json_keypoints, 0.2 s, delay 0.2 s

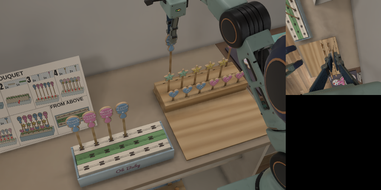R 661 77 317, 1 -1 -100, 100 1 1, 8. Base. Camera -210 452 1095, 62 -18 -76, -32 -95 -3
{"arm": {"points": [660.0, 78.3, 436.9, 646.9, 76.8, 316.9, 674.5, 77.0, 317.0]}, "base": [0.0, 0.0, 0.000]}

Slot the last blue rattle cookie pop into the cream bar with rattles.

{"arm": {"points": [621.4, 165.6, 440.1, 608.7, 164.4, 320.1, 635.5, 164.5, 320.2]}, "base": [-0.1, -0.1, 0.000]}
